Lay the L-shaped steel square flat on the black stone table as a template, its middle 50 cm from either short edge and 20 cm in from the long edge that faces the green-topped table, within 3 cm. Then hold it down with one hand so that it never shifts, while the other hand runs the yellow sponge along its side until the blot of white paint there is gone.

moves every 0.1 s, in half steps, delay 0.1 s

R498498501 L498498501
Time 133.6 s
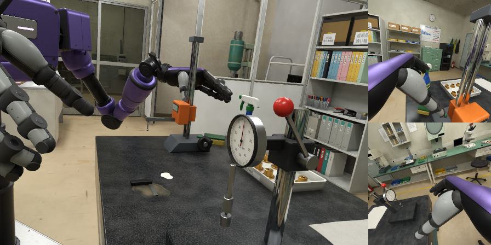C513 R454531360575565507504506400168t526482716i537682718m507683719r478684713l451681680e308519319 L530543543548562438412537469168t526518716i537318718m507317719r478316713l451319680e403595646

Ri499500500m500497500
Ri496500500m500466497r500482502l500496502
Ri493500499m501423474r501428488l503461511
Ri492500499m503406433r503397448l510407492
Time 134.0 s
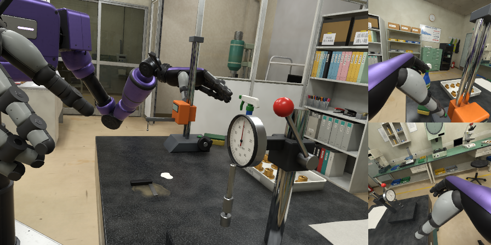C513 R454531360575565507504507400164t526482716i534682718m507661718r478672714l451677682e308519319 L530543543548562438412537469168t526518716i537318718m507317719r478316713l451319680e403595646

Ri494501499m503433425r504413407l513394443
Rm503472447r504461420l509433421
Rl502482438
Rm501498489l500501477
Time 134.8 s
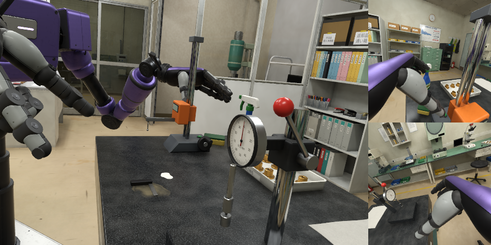C513 R454531361575566507504506400115t526485717i526675719m511576630r483570616l462569606e309519319 L530543543548562438412537469168t526518716i537318718m507317719r478316713l451319680e403595646

R532538573492494526500t500513500i500487500e607502540
R537544589491492530500t500513500i500487500e624496553
R537546595490490533500t500513500i500486500e625500561
R538550597490490533500t500513500i500487500e624490568
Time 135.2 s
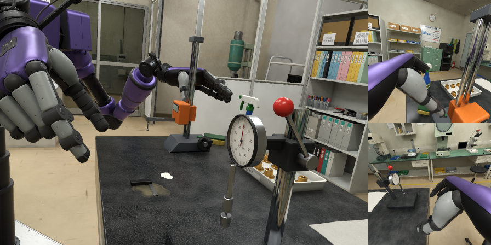C513 R460541377560580507509502400087t527502718i526655719m511576630r483570616l463569605e327518326 L530543543548562438412537469168t526518716i537318718m507317719r478316713l451319680e403595646

R541550598490490533500t500512500i500487500e615454563
R541550598490488533500t500512500i500487500e608420562
R540546596492488532500t500511500i500488500e602406569
R537546595492488532500t500511500i500488494e598404579 L496498502
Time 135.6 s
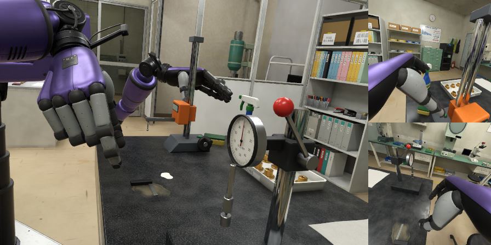C513 R468554398538592504517497401063t527518718i526638719m511576630r483570616l463569605e353508340 L530543544548562438412537469168t526518716i537318718m507317719r478316713l451319680e403595646

R537546593494488531500t499511500i500488488e591398589
R536548591494488531500t499510500i502487480e586412600
R537548589495488528500t500510494i503489485e581438611
R534556583494490527500t500510488i502490491e572480610
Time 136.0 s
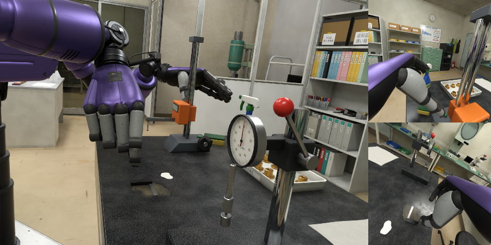C513 R476566417514599499524495403041t526531717i528620702m511576630r483570616l463569605e374486360 L530543544548562438412537469168t526518716i537318718m507317719r478316713l451319680e403595646

R525564561497492519500t502510483i501497498e551522582
R515564539500494509500t502509484i500496500
R503558516t502511489
R497546503502496495500t501508498i500498499r500501499
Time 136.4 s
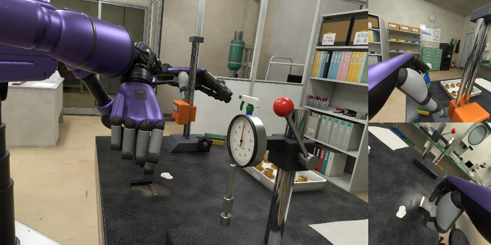C513 R480580429498600495529496404024t528545698i529614698m511576629r483570616l463569605e387485380 L530543543548563438412537469168t526518716i537318718m507317719r478316713l451319680e403595646

R496526500t500506502i502490496m500500497r500501496l500500497
Rt500498500i500499500m500501501r500501500l500500499
R496498502t500498498r500500501
Rt501502497
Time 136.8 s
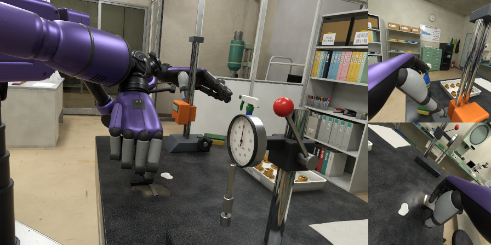C513 R480585429501600496530496405017t529549697i530610697m511576629r483571614l462569603e386489379 L530543543548562438412537469168t526518716i537318718m507317719r478316713l451319680e403595646

Rm500500501l501500501
hold
Rt500501500
R496496502
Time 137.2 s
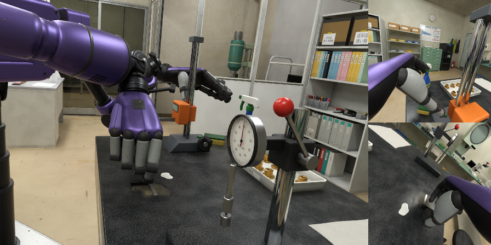C513 R480585429501600496530496405016t530552695i530612698m511576630r483571616l463568604e386490379 L530543543548562438412537469168t526518716i537318718m507317719r478316713l451319680e403595646

hold
R496498502
hold
hold
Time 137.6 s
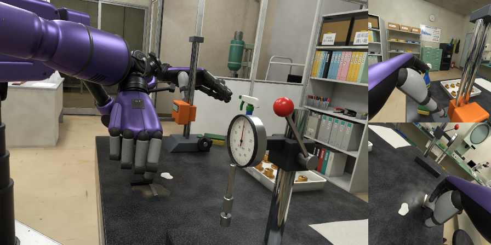C513 R480585429501600496530496405016t529552695i530612698m511576630r483571616l463568604e386490379 L530543543548562438412537469168t526518716i537318718m507317719r478316713l451319680e403595646

R498500501
R496504500
R496508500500498500500
R496510500
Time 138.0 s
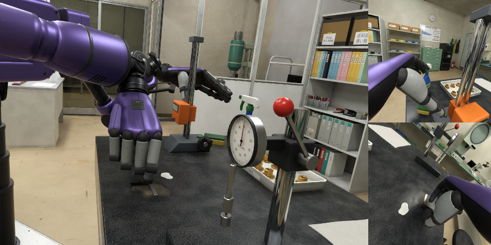C513 R479586429501600496530496405016t529552695i530612698m511576630r483571616l463568604e386490379 L530543544548562438412537469168t526518716i537318718m507317719r478316713l451319680e403595646

R495510498
R496510500
R497508499
R498508501
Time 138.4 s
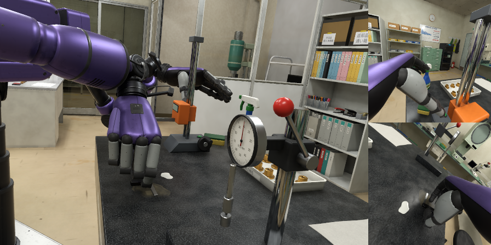C513 R479589428501600496531496405016t529552695i530612698m511576630r483571616l463568604e386492378 L530543543548562438412537469168t526518716i537318718m507317719r478316713l451319680e403595646

R498508501
R496510502e503510507
R496510502
R498498501
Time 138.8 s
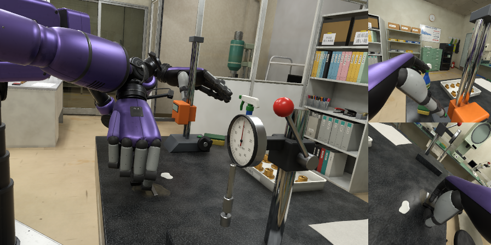C513 R479590428501600496531496405016t529552695i530612698m511576630r483571616l463568604e386492378 L529543543548562438412537469168t526518716i537318718m507317719r478316713l451319680e403595646

hold
R498498501
hold
hold
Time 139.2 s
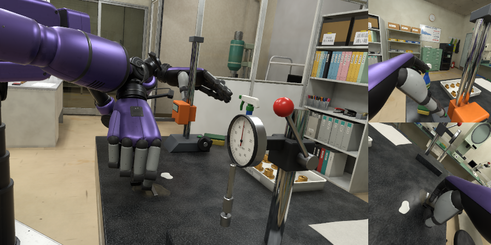C513 R479590428501600496531496405016t529552695i530612698m511576630r483571616l463568604e386492378 L530543543548562438412537469168t526518716i537318718m507317719r478316713l451319680e403595646

hold
Rt500505500i500495500
R496500502
Ri501495500
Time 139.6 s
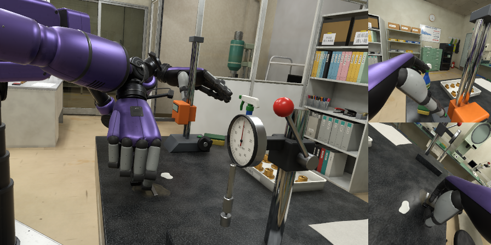C513 R479590428501600496531496405013t529554696i530611698m511576630r483571616l463568604e386492378 L530543543548562438412537469168t526518716i537318718m507317719r478316713l451319680e403595646

Rt500502500i501495500
Ri501495500
Rt500502500i500495500
Rt500497500i500495500
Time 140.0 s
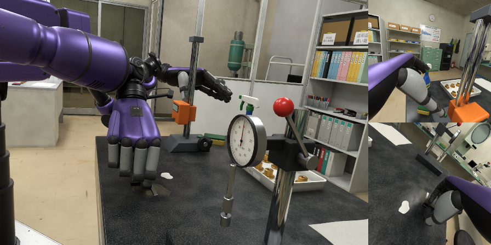C513 R479590428501600496531496405007t530557696i531605698m511576630r483571616l463568604e386492378 L530543543548562438412537469168t526518716i537318718m507317719r478316713l451319680e403595646

Ri500495500
Ri501495500
Ri501495500
Ri501495500m499500500
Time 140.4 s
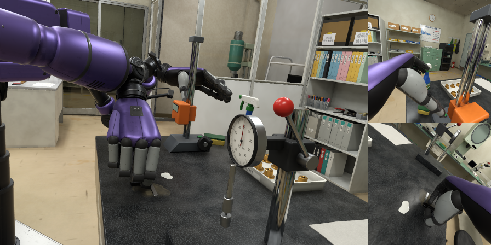C513 R479590428501600496531496405008t529554696i531601698m511576630r483571616l463568604e386492378 L530543543548562438412537469168t526518716i537318718m507317719r478316713l451319680e403595646

Ri501495500
Ri500495500
Ri500495500
Rt500506499i500498499r500500499
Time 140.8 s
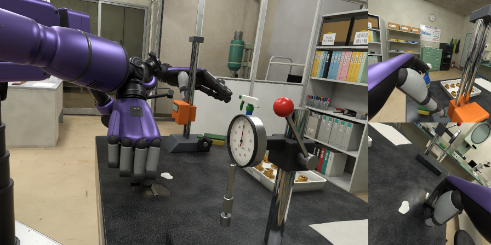C513 R479590428501600496531496405005t530554696i532596698m510576630r483571616l463568604e386492378 L530543543548562438412537469168t526518716i537318718m507317719r478316713l451319680e403595646

Rt501512497i502493496m500501496r500500496l500500496
Rt501518495i502488493m500499494r500500495l501500495
Rt502518494i503484491m500499494r500500495l501501495
Ri502484492m501500494r500500495l501501496
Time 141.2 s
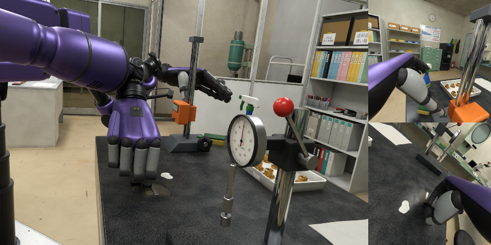C513 R479590428501600496531496405000t529560695i533594697m510576625r483570612l463569600e386492378 L530543543548562438412537469168t526518716i537318718m507317719r478316713l451319680e403595646

Rt502517494i502483491m501500494r500501495l501501496
Rm501500495r500501495l501501496
Rm500500495r500501495l501501496
Rm500500495r499501495l500501496
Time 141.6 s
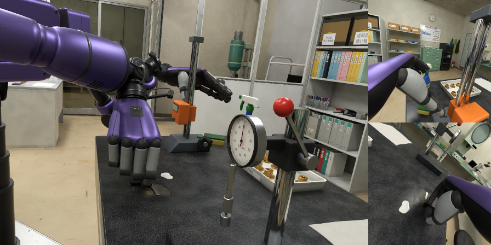C513 R479590428501600496531496405000t529560695i533594697m511575618r483571606l463570595e386492378 L530543543548562438412537469168t526518716i537318718m507317719r478316713l451319680e403595646

R498492501500498500500m500500495r499501495l500501496
R498468501500496500500m500501496r499501496l500501497
R503448501500490500500m500502497r500502497l500501497
R506446499500474500500
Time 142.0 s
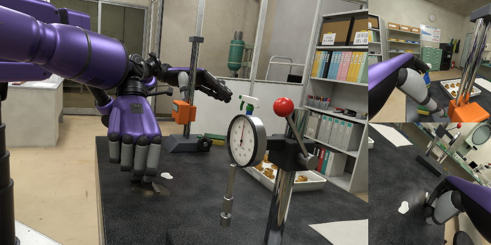C513 R479586428501600496533496406000t529560695i533594697m511576612r483572600l462572590e385491377 L530544543548562438412537469168t526518716i537318718m507317719r478316713l451319680e403595646

R512462497500460500500m500502498r499503498l500501499 L496498502
R515478495502454499500
R515488495502452499500
R516492497503452497500e468496453
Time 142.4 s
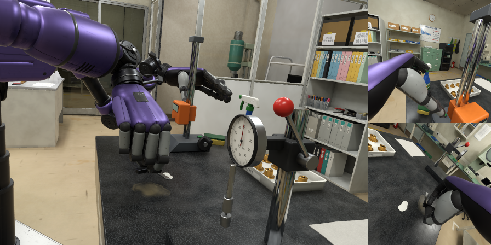C513 R482579428501600496560496420000t529560695i533594697m511579610r482574598l461573589e381484370 L529543543548562438412537469168t526518716i537318718m507317719r478316713l451319680e403595646

R516494497503452497500
R515496495503452497500
R515498495505452496500
R514498496505452496500e465518454
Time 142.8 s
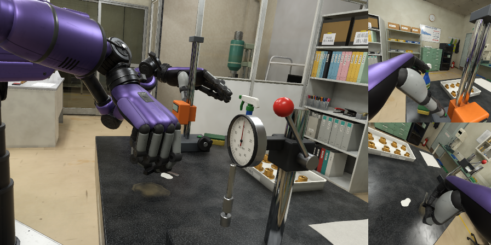C513 R487579427501600496585497448000t529560695i533594697m511579610r482574598l461573589e374482360 L529543543548562438412537469168t526518716i537318718m507317719r478316713l451319680e403595646

R514496496505454496500e467514460
R516494497505454496500
R517496495505454496500
R517502495505452496500
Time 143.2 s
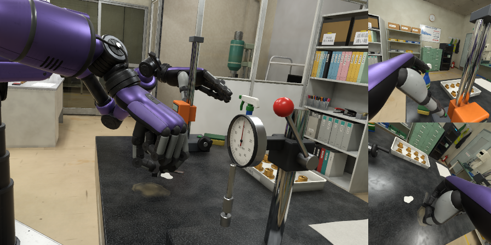C513 R491579426502600497598498483000t529560695i533594697m511579610r482574598l461573589e367482352 L529543543548562438412537469168t526518716i537318718m507317719r478316713l451319680e403595646

R515508495507454495500e481532478
R515510495507460495500e486532484
R513514494507468495500e494534492
R508522499505476496500
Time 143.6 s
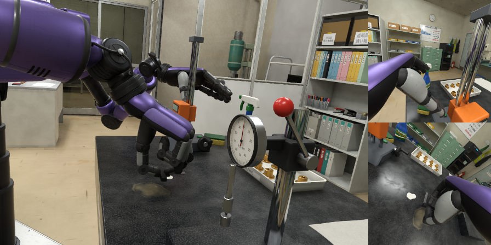C513 R494581425502600499598499517000t529560695i533594697m511579610r482574598l461573589e362484347 L530543543548562438412537469168t526518716i537318718m507317719r478316713l451319680e403595646

R504530498505486496500t504517494i502484492r500501499
R500530500
R498524501
R496518502501502497500
